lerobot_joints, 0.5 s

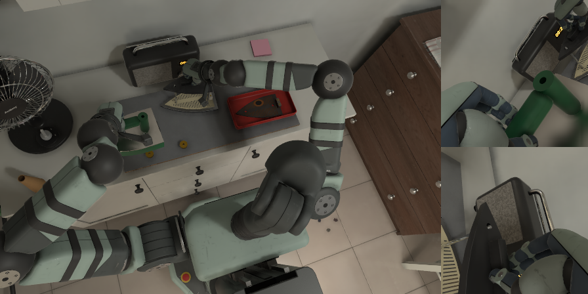R joints 132 17 59 103 43 2 -42, 545 -17 160, 17 -11 -98, 79 61 7, 3, tips 24 33 103, 17 52 106, 7 45 105, -10 38 100. L joints 171 52 63 127 78 -27 -23, 375 220 304, 0 0 -100, -99 12 0, 18, tips 14 -25 104, 15 -56 105, 4 -54 105, -11 -52 102. Torso joints 630. Base. Camera 41 135 1016, 28 -18 -94, -30 -95 10
{"right_j1.pos": 132.2, "right_j2.pos": 17.0, "right_j3.pos": 58.6, "right_j4.pos": 102.5, "right_j5.pos": 43.5, "right_j6.pos": 2.2, "right_j7.pos": -42.4, "right_grip.pos": 4, "right_thumb_x.pos": 24.1, "right_thumb_y.pos": 32.8, "right_thumb_z.pos": 102.6, "right_index_x.pos": 17.2, "right_index_y.pos": 52.2, "right_index_z.pos": 105.8, "right_middle_x.pos": 6.7, "right_middle_y.pos": 44.6, "right_middle_z.pos": 104.5, "right_ring_x.pos": -9.6, "right_ring_y.pos": 38.1, "right_ring_z.pos": 99.6, "left_j1.pos": 170.9, "left_j2.pos": 52.4, "left_j3.pos": 63.4, "left_j4.pos": 127.1, "left_j5.pos": 77.9, "left_j6.pos": -27.4, "left_j7.pos": -23.0, "left_grip.pos": 22, "left_thumb_x.pos": 14.0, "left_thumb_y.pos": -25.1, "left_thumb_z.pos": 104.1, "left_index_x.pos": 14.7, "left_index_y.pos": -56.1, "left_index_z.pos": 105.4, "left_middle_x.pos": 3.7, "left_middle_y.pos": -54.4, "left_middle_z.pos": 104.8, "left_ring_x.pos": -10.6, "left_ring_y.pos": -52.0, "left_ring_z.pos": 101.5, "t1.pos": 630.4, "forward.pos": 0.0, "left.pos": 0.0, "turn_left.pos": 0.0}

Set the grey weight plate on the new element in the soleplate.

{"right_j1.pos": 130.1, "right_j2.pos": 16.8, "right_j3.pos": 57.8, "right_j4.pos": 103.4, "right_j5.pos": 42.4, "right_j6.pos": 4.9, "right_j7.pos": -40.8, "right_grip.pos": 0, "right_thumb_x.pos": 14.5, "right_thumb_y.pos": 68.8, "right_thumb_z.pos": 78.5, "right_index_x.pos": 15.8, "right_index_y.pos": 23.6, "right_index_z.pos": 90.4, "right_middle_x.pos": 4.6, "right_middle_y.pos": 33.5, "right_middle_z.pos": 97.7, "right_ring_x.pos": -9.6, "right_ring_y.pos": 38.2, "right_ring_z.pos": 99.6, "left_j1.pos": 171.0, "left_j2.pos": 52.4, "left_j3.pos": 63.5, "left_j4.pos": 127.1, "left_j5.pos": 78.0, "left_j6.pos": -27.5, "left_j7.pos": -23.0, "left_grip.pos": 3, "left_thumb_x.pos": 15.1, "left_thumb_y.pos": -57.1, "left_thumb_z.pos": 88.2, "left_index_x.pos": 16.4, "left_index_y.pos": -34.6, "left_index_z.pos": 97.2, "left_middle_x.pos": 3.7, "left_middle_y.pos": -45.8, "left_middle_z.pos": 101.5, "left_ring_x.pos": -10.4, "left_ring_y.pos": -49.6, "left_ring_z.pos": 100.8, "t1.pos": 630.7, "forward.pos": 0.1, "left.pos": 0.0, "turn_left.pos": 0.0}
